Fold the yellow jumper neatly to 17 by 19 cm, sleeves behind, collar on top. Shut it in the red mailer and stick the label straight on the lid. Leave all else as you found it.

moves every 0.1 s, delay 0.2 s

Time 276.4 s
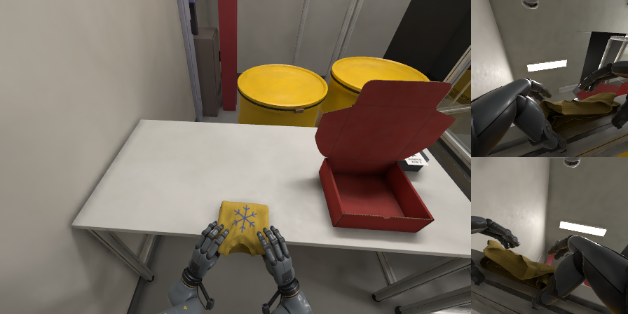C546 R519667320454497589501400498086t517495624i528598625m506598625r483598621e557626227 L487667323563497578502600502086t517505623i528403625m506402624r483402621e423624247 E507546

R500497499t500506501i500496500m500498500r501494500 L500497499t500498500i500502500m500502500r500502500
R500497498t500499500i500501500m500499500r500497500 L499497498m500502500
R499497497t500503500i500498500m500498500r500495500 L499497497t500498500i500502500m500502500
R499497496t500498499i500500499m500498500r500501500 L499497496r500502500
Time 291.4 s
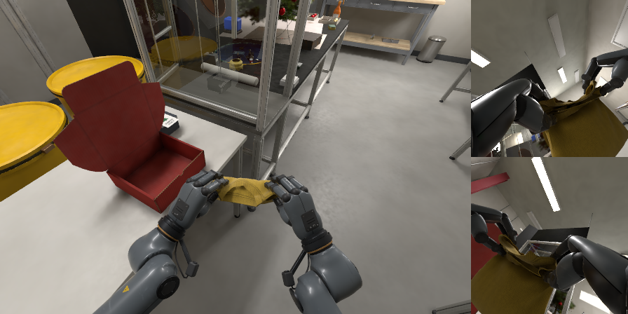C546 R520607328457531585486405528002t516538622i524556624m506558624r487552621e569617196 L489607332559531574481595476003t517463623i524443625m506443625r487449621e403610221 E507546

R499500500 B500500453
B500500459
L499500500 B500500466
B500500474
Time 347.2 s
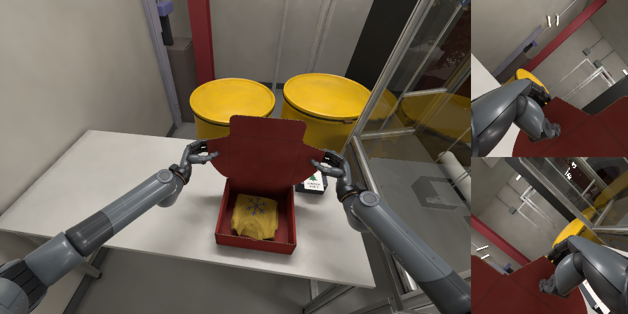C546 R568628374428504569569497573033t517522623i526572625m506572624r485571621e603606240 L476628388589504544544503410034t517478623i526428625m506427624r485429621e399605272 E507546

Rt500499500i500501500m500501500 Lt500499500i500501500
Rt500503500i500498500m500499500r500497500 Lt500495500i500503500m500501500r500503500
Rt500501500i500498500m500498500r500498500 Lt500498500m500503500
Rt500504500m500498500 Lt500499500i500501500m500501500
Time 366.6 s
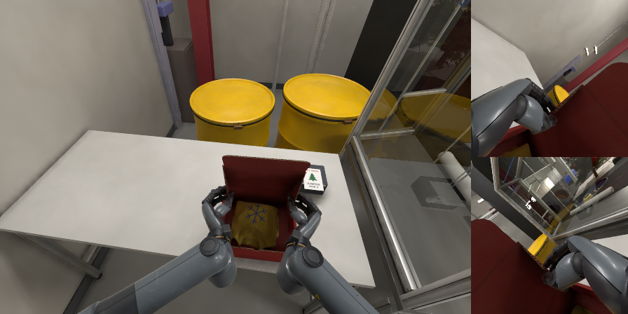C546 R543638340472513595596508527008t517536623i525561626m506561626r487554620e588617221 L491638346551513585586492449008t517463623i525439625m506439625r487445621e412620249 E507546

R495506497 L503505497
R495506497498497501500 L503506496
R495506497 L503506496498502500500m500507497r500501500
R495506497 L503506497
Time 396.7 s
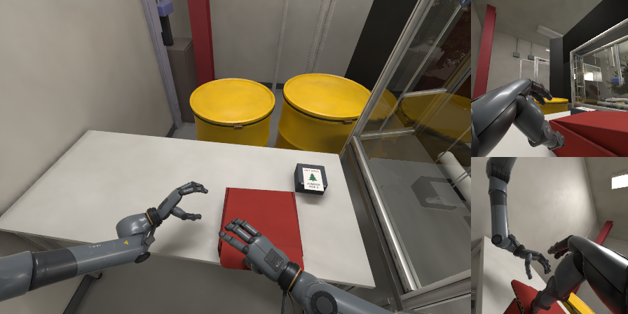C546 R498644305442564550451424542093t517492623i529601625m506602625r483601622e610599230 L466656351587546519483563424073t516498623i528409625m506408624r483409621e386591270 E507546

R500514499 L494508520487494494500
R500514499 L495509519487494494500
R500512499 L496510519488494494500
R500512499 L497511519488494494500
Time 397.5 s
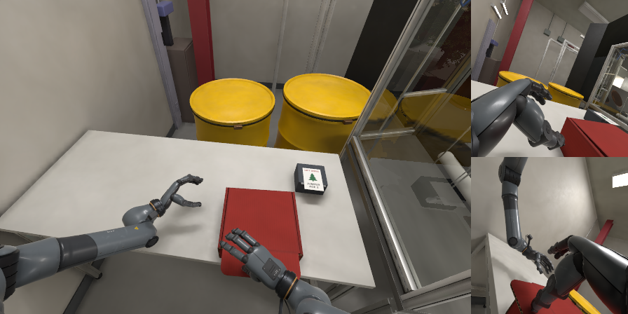C546 R498655304442564550451424542093t517492623i529601625m506602625r483601622e607602232 L462663367592536517506530405073t516498623i528409625m506408624r483409621e394596278 E507546

R500509501t500500499 L500510514489495495500
R500508501 L501510513489495495500
R500507501 L501509513489495495500
R499507502 L502508512490495495500
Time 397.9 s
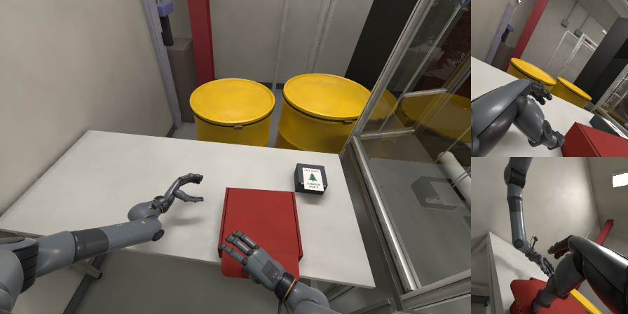C546 R498659304442565550451424542092t517493623i529601625m506602625r483601622e607603233 L462667374594530518515513402073t516498623i528409625m506408624r483409621e398598282 E507546

R499507503 L501508510490495496500
R499506503t501500500 L502508509491496496500
R499505503t501502501 L501507509492497496500
R499504502t501503501 L502506507493497496500
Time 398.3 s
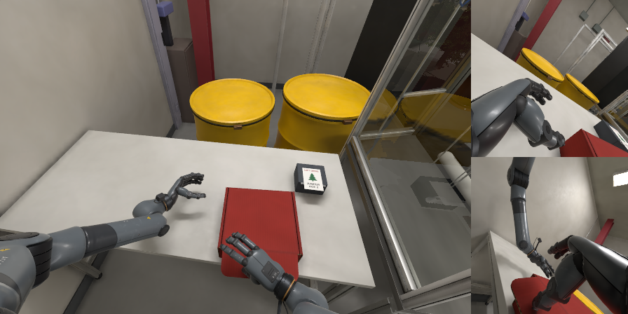C546 R498661305442565550451424543091t517494623i529601625m506602625r483601622e606603234 L463670379594526520522496403073t516498623i528409625m506408624r483409621e401599285 E507546

R500503501 L501504504495498498500
Rt501499500
hold
hold
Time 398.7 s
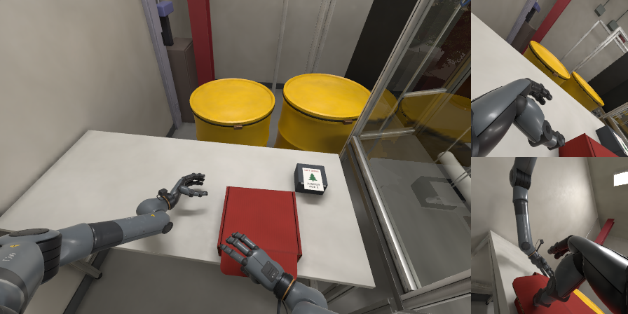C546 R498662305442565550451424543086t517499624i529601625m506602625r483601622e606604235 L463672381595524521525487404073t516498623i528409625m506408624r483409621e403599286 E507546

L500500501
Rt501498500
hold
L500500501
hold
Rt501497499
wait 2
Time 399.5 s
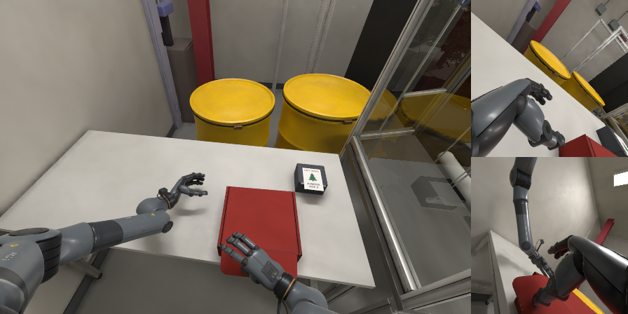C546 R498662305442565550451424542086t518499624i529601625m506602625r483601622e606604235 L464672381595524521525487404073t516498623i528409625m506408624r483409621e403599286 E507546

Rt502498500 Lt504498501i500497500
Lt529482501i501488498m500492501r500497500
Lt552456489i503469488m500474499r499485499
Lt553432470i504460480m500451487r497464490
Lt524422455i504465479m500455483r496457482
Lt492437460i502481486m500466480r497468483
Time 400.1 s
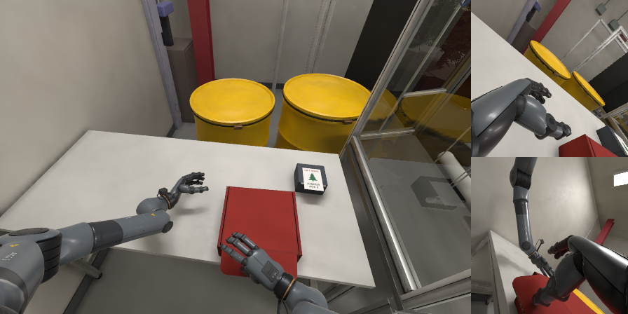C546 R498662305442565550451424542086t518499624i529601625m506602625r483601622e606604235 L464672381595524521525487404066t556473621i530389619m506392625r483400621e403599286 E507546

Rt500497500 Lt483464476i501491492r498486489
Lt486485491i501496495m500497497r499492492
Rt500497499 Lt495496498i499511506m500511507r500498497
Lt501501502i496536512m500532515r501514508
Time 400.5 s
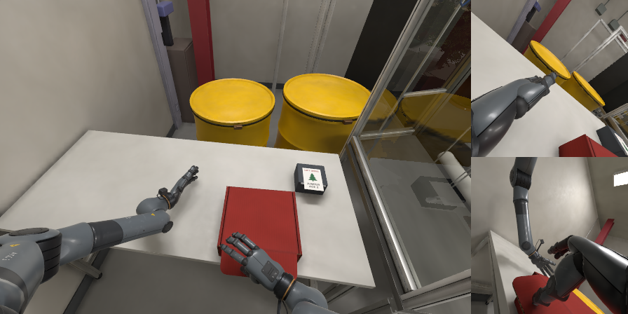C546 R498662305442565550451424542086t518499624i529601625m506602625r483601622e606604235 L463672381595524521525487404029t564401576i533361601m506349604r479362604e403599286 E507546

Lt504505504i495548506m500551509r504541513
Lt503504503i496542497m500548500r505553506
Rt500498500 Lt502504503i498525494m500534492r504543497
Lt502503501i499511496
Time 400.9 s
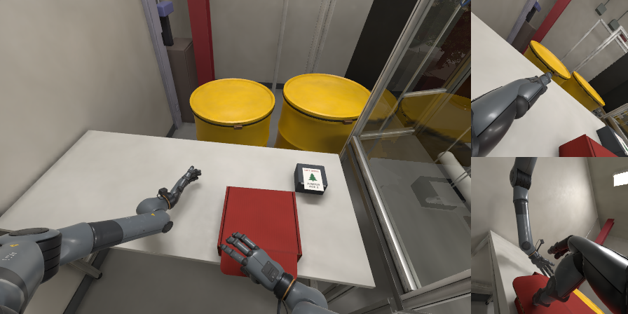C546 R498662305442565550451424542086t518499624i529601625m506602625r483601622e606604235 L464672381595524521525487404000t564402577i529402610m506391619r481387613e403599286 E507546

Lt502502501m500506497
Lr500504497
L503500501r500502498
L508499501501500499500
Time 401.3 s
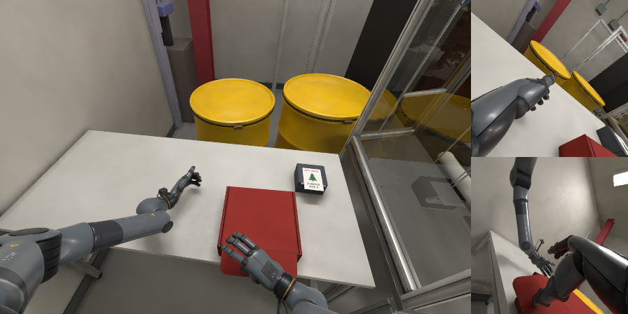C546 R498662305442565550451424542086t518499624i529601625m506602625r483601622e606604235 L464672381595524521525487404000t566405579i527419605m506415611r484419607e403599286 E507546

L514499501502500498500
L517498501502500498500e507504502
L520497501501500498500e507504502
L522497501501500498500e508506501
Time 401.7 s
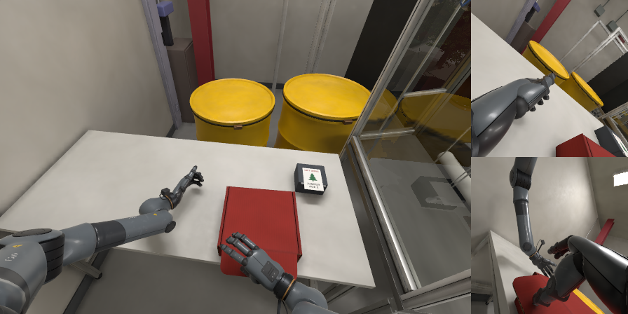C546 R498662305442565550451424542086t518499624i529601625m506602625r483601622e606604235 L468672382595522522525488404000t567405579i527419604m506415611r484421606e405601286 E507546

L525498500502500498500e510508500
L525498500502500498500
L526498499502500498500
L525498498
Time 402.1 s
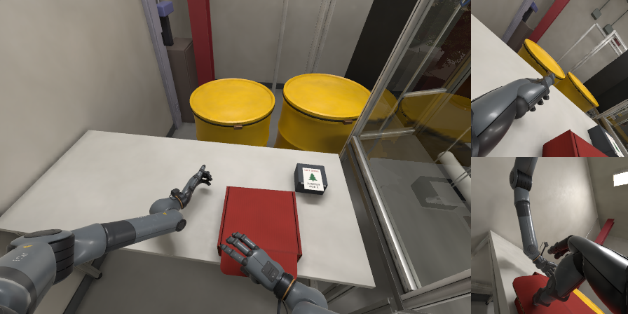C546 R498662305442565550451424542086t518499624i529601625m506602625r483601622e606604235 L478670382596519522524490403000t567405579i527419604m506415611r484421606e410604287 E507546

L525497497501500498500
L524498496502500498500
L522499496502500498500
L520499496502500498500
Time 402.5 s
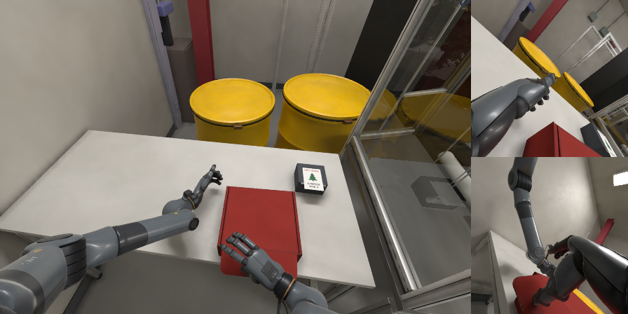C546 R498662305442565550451424543085t518499624i529601625m506602625r483601622e606604235 L489669381596516522524492403000t567405579i527419604m506415611r484421606e414607285 E507546

L517498495501500498500
L514499494501500498500
L512499494502500498500
L509500495502500498500
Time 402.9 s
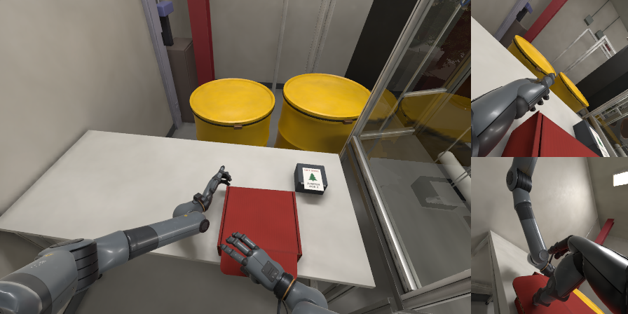C546 R498662305442565550451424543085t518499624i529601625m506602625r483601622e606604235 L497668378597512523524493403000t567405579i527419604m506415611r484421606e418610284 E507546

L507500495
Rt499498500 L504500494501500499500
L502500495
Rt499497499 L501500496
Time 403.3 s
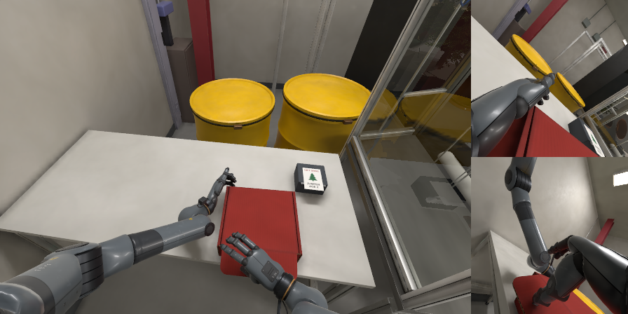C546 R498662305442565550451424543085t518499624i529601625m506602625r483601622e606604235 L501668376597510523523495403000t567405579i527419604m506415611r484421606e419612283 E507546

L501500496
L500500497
L499500498
Rt500498500
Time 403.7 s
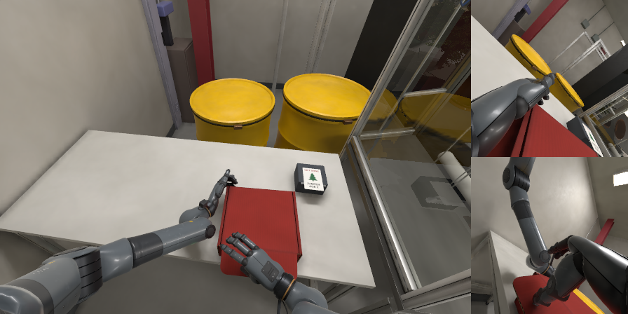C546 R498662305442565550451424543086t518499624i529601625m506602625r483601622e606604235 L501668374597509523523495403000t567405579i527419604m506415611r484421606e419612281 E507546

hold
hold
R499502502
R498502504
R497503505
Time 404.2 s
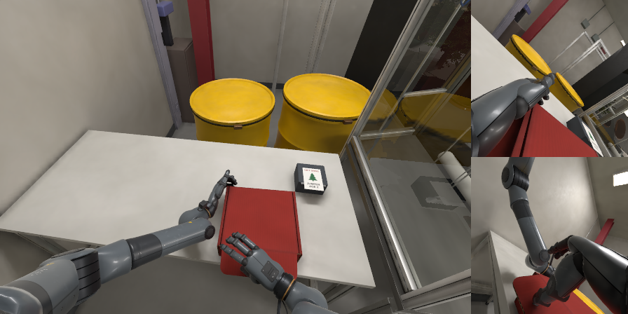C546 R498662305442565550451424543086t518499624i529601625m506602625r483601622e606604235 L501668373597509523523495403000t567405579i527419604m506415611r484421606e418612281 E507546

R496503506
R496504506
R498505505 L500501500r500501500
R499506504
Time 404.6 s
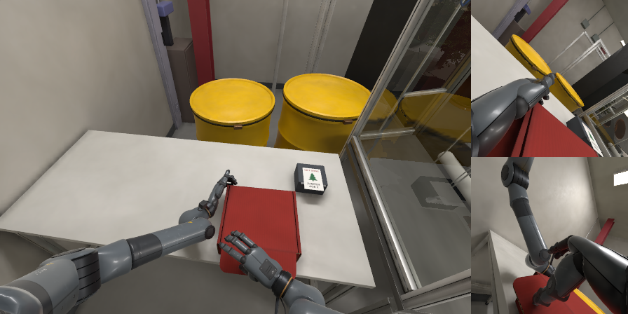C546 R497662307442565550451424543086t518499624i529601625m506602625r483601622e604605236 L501668374597509523523495403000t567405579i527419604m506415611r484420606e418612281 E507546

R500506505
R500506505
R500506506 Lr500502499
R500506506
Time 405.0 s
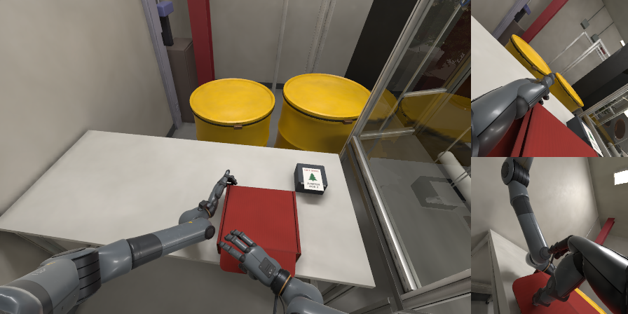C546 R497664308442565550451424543086t518499624i529601625m506602625r483601622e604606237 L501668374597509523523496403000t567405579i527419604m506415611r484420606e418612281 E507546

R500505507 Lr500503499
R499505507
R499504507t498498500
R500504508
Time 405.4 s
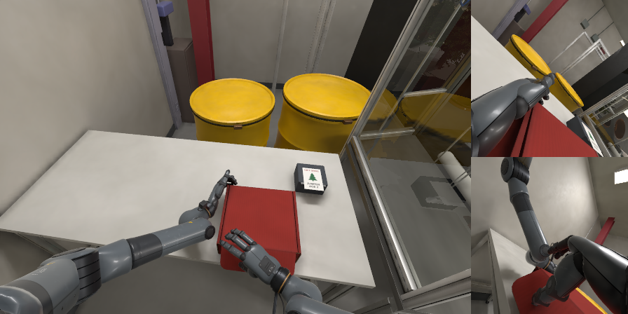C546 R497666310442565550451424543087t519498624i529601625m506602625r483601622e603606239 L501668374597509523523496403000t567405579i527419604m506415611r484420605e418612281 E507546

R500504508t497499500
R500503508t496500499 Lr500503500
R501502508 Lr500504500
R501501508t495500499
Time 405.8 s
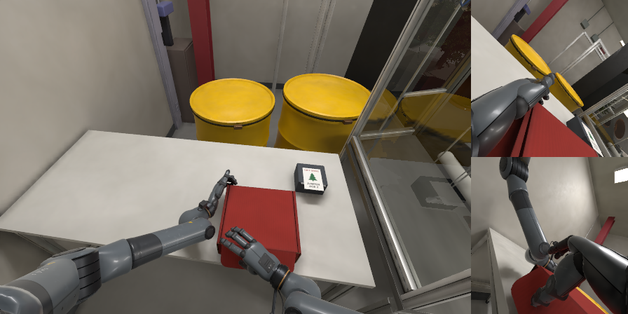C546 R497667312442565549451424543088t520497624i529601625m506602625r483601622e602606241 L501668374597509523523496403000t567405579i527419604m506415611r484420606e419612282 E507546

R501500509 Lr500505499
R501499508t494501500
R501498508t493502500
R501497507 L501501498r501506498
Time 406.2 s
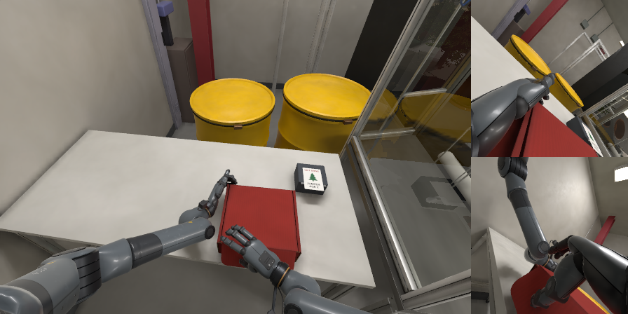C546 R498667313442566549451424544090t520495623i529601625m506602625r483601622e602606241 L501668374597509523523496403000t567405579i527419604m506415611r484419606e419612282 E507546

R501497507503500500500t492503500 Lr501507498
R501497506t492504500
L501502498r501508498
Rt492505500 Lr501508497
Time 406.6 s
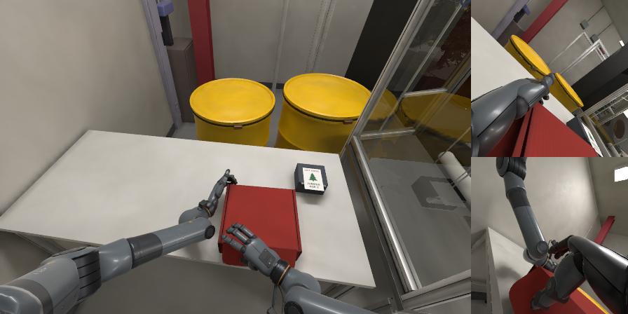C546 R498666314442565549451424544092t519493623i529601625m506602625r483601622e602606241 L501667374597509523523496403000t567405579i527419604m506415611r484419606e419612281 E507546

hold
Lr501508497
Lr501508498
hold
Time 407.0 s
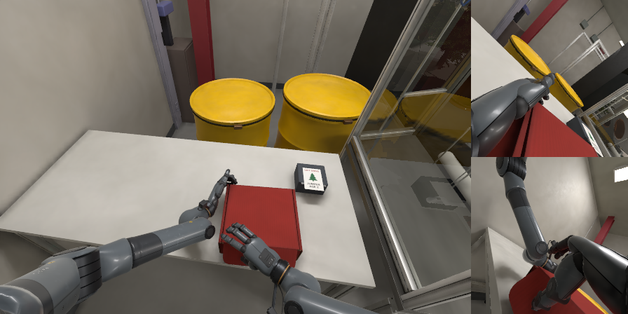C546 R498666314442565549451424544091t517494623i529601625m506602625r483601622e602606241 L501668374597509523523496403000t567405579i527419604m506415611r484420605e419612282 E507546

L500501497r501508498
R500499505
R500499507
R500499508 Lr501509498
R500498508
R500498508 Lr501509499
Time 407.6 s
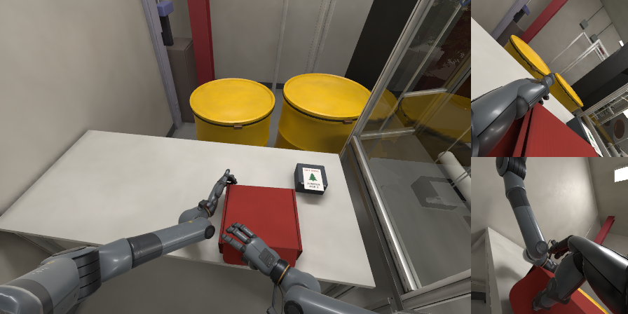C546 R498666315443565549451424544091t517493623i529601625m506602625r483601622e602606241 L501667374597509523523497403000t567405579i527419604m506415611r484420605e419612282 E507546

R500497509
R501496510
R500494509
R500493508 Lr501510497
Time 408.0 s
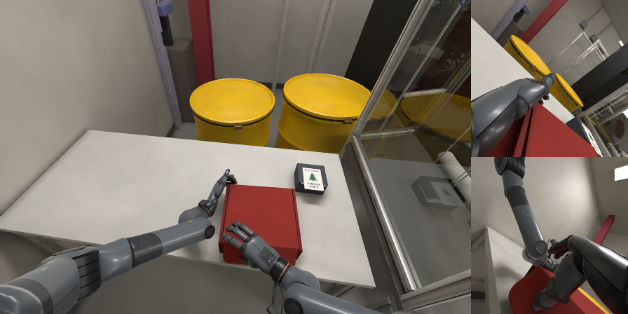C546 R498666316443566549451425544092t518492623i529601625m506602625r483601622e602606242 L501667374597509523523497403000t567405579i527419604m506415611r484419606e419612282 E507546

R500493508 Lr501511497
R501492507
R501492507t492506500 Lr501511497
R500492506
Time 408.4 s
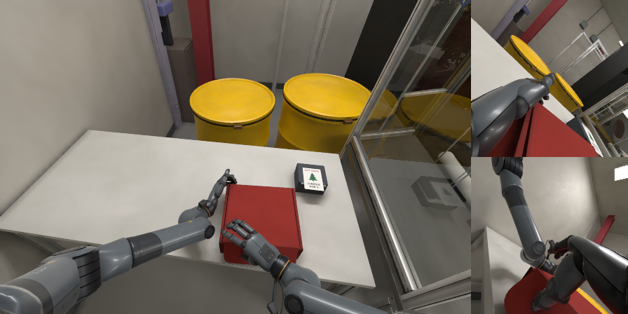C546 R498664317443566549452425544092t518492623i529601625m506602625r483601622e603606241 L501667374597509523523497403000t567405579i527419604m506415611r484420606e419612282 E507546

R500492506e502496507 Lr501510497
R500492506t492505500
R500492505
R500492505 Lr501509497
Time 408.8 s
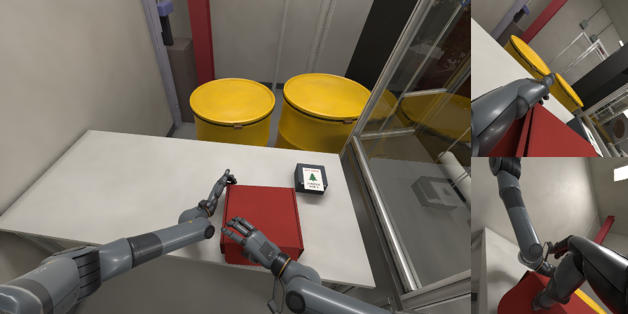C546 R498661318443566549451424544091t517494623i529601625m506602625r483601622e603605241 L501668374597509523523497403000t567405579i527419604m506415611r484421606e419612282 E507546

R500493505
R500493505
R500493505 Lr501507498
R501493505
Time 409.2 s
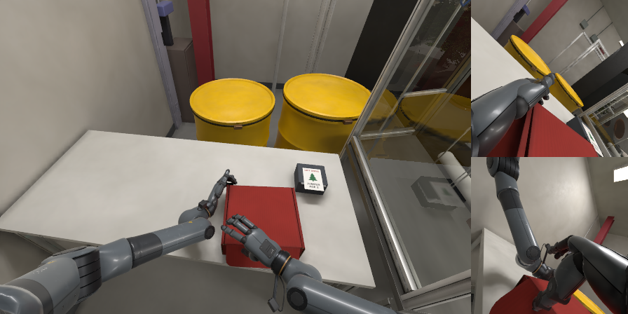C546 R498659318443565549451424544091t516493623i529601625m506602625r483601622e604605240 L501668374597509523523496403000t567405579i527419604m506415611r484423605e419612282 E507546

R501494504t496503500
R500494503
R499493503t499502501 Lr500503499
R499492503t500503501 Lr500502500
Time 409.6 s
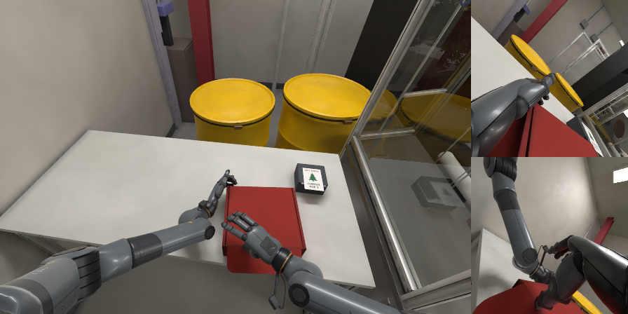C546 R498657319443565550451424543089t512495623i529601625m506602625r483601622e604605240 L501668373597509523523496403000t567405579i527419604m506415611r485426604e419612281 E507546

R500492503t501503501 Lr500501500
R500492503t501504501 Lr500500501
R499493502t502500501 Lr500499500
R499493501t503497500 Lr500498500
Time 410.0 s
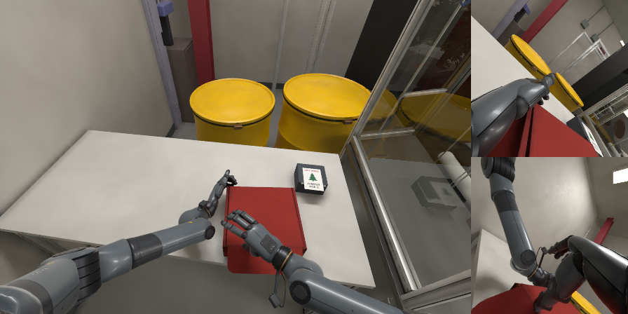C546 R498654320443565550451424543089t513496623i529601625m506602625r483601622e605605239 L501668373597509523523496403000t567405579i527419604m506415611r485426604e419612281 E507546

R500494501t503496500 Lr500497500
R500494501 Lr500496501
R500494501
R500494501
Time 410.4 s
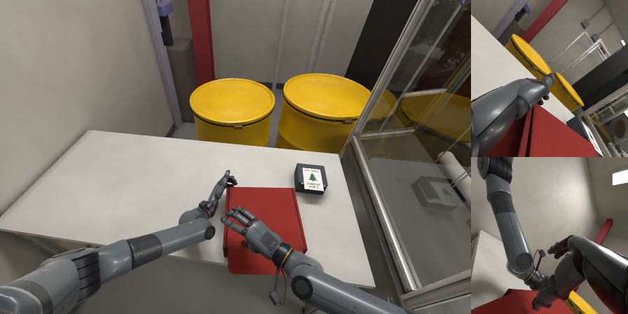C546 R498651321442564550451423542092t516493624i529601625m506602625r483601622e604605238 L501668373597509523523495403000t567405579i527419604m506415611r484424605e419612281 E507546

R500494501
R500494501e502499500
R500494501e502499501
R501494501e501499499 Le499498503
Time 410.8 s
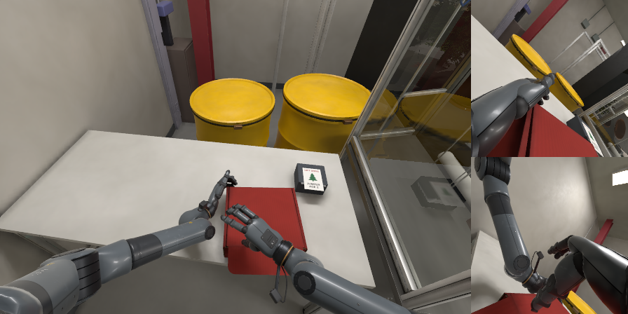C546 R498649321442564550451423542093t517492623i529601625m506602625r483601622e605605237 L501668373597509523523495403000t567405579i527419604m506415611r484421606e418612281 E507546

R500495501
R500497501
hold
hold
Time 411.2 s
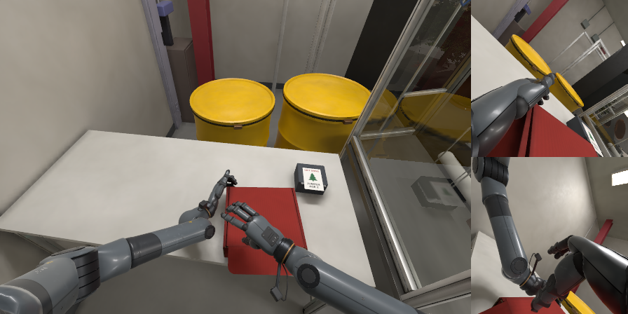C546 R498646322442564551451423542093t517492623i529601625m506602625r483601622e605604237 L501668373597509523524495403000t567405579i527419604m506415611r484421606e418612282 E507546

hold
Rt500496499i501505498m500502499r500501499
Rt500487495i501511495m500510496r499506497 L500500500
Rt500478489i502521488m500518491r498516492
Rt500476485i503524484m500520488r498521490
Rt500483488i502516488m500519487r498520488
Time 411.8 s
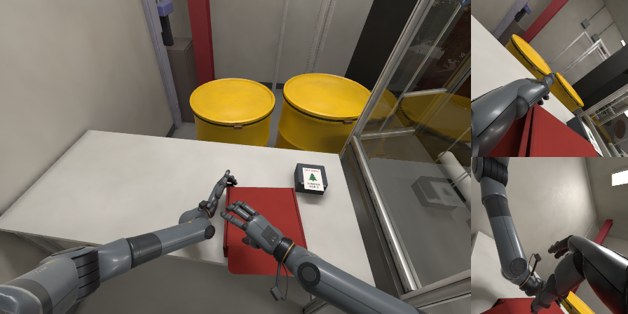C546 R498646322442564550451423542096t517485621i529608622m506607623r482604620e605604237 L501668373597509523523495403000t567405579i527419604m506415611r484421606e418612282 E507546

Rt500490492i501510491m500513490
Rr499509493
Rt500498498
R500500499
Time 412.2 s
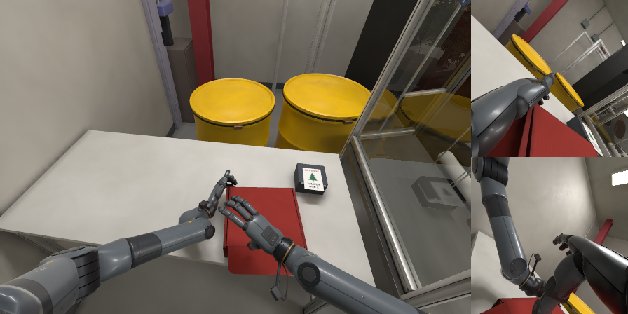C546 R498646322442564550451423542096t517464607i532628608m506629608r480626607e605604237 L501668373597509523523495403000t567405579i527419604m506415611r484421606e418612282 E507546

R500500495501501501500m500501500
R499501490502502502500
R498501486503502503500
R499502484503502503500
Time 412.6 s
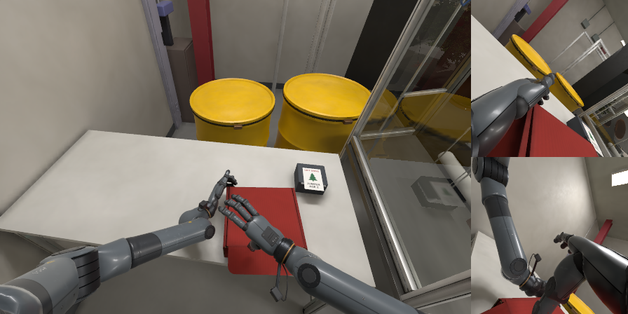C546 R498646320442563551452423542096t517463606i532630606m506631607r480630604e605605234 L501668373597509523523495403000t567405579i527419604m506415611r484421606e418612281 E507546

R499503483504503504500
R498504482505504504500
R499506482505504504500
R499507482505504505500
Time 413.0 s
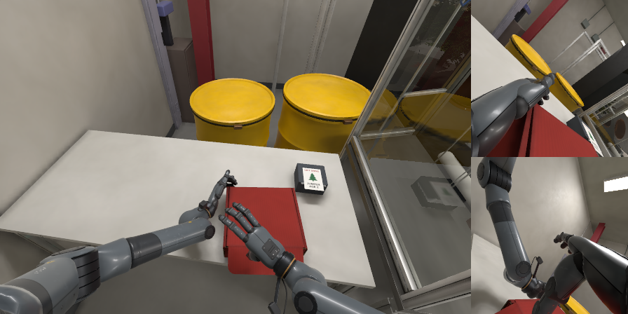C546 R498647314441557557458418539096t517463606i532630606m506631607r480630604e605604232 L501668373597509523523495403000t567405579i527419604m506415611r484421606e418612282 E507546

R500508483505504505500
R500510485505504505500
R500511487505504505500
R501512489505504505500
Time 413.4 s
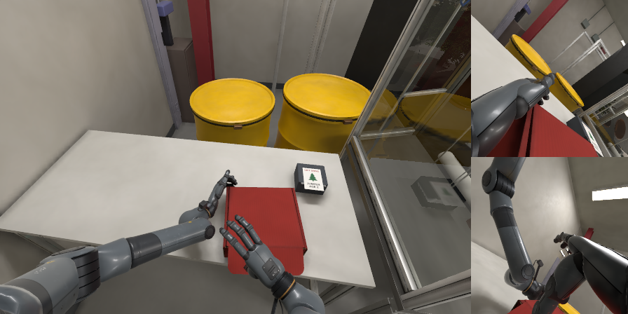C546 R498650306441549565466413535096t517463606i532630606m506631607r480630604e604606230 L501668373597509523523495403000t567405579i527419604m506415611r484421606e418612282 E507546

R502512491505504504500
R502512493505504504500
R502512496505503505500
R502512498504503504500
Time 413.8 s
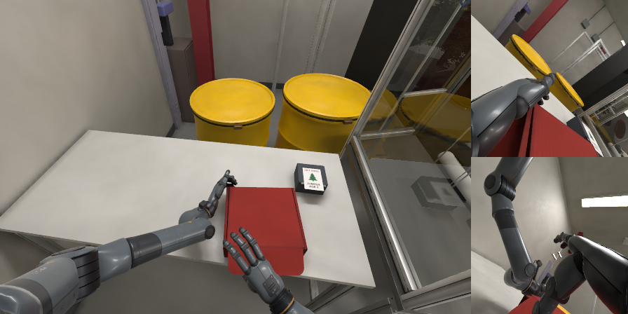C546 R498655302442540572474408530096t517463606i532630606m506631607r480630604e599610229 L501668373597509523523495403000t567405579i527419604m506415611r484421606e418612282 E507546

R502510500504503503500
R502509500504503503500
R502508501503502503500
R502506502502502502500
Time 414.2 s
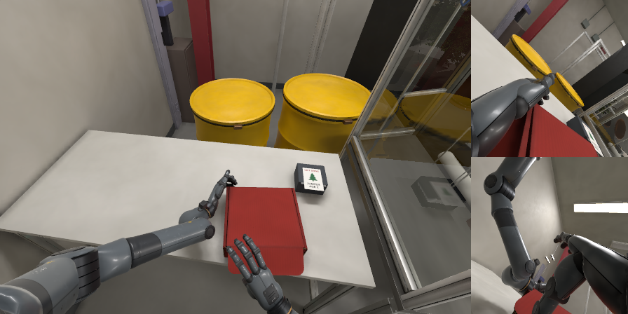C546 R499659301444531576481405525096t517463606i532630606m506631607r480630604e595613230 L501668373597509523523495403000t567405579i527419604m506415611r484421606e418612282 E507546

R501503502
hold
hold
R500500500
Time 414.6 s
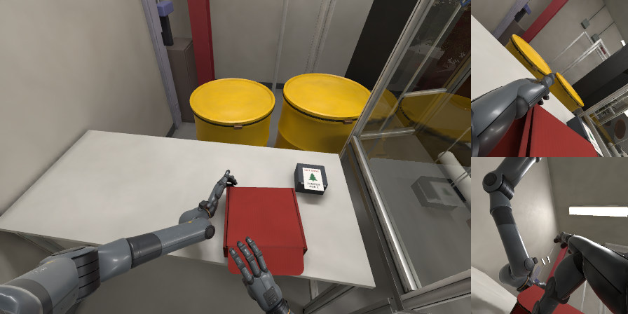C546 R500661302445528578484404523096t517463606i532630606m506631607r480630604e593615230 L501668373597509523523495403000t567405579i527419604m506415611r484421606e418612282 E507546

hold
R500500502
R500499504
R500499506
R500500506
R500502505500501501500
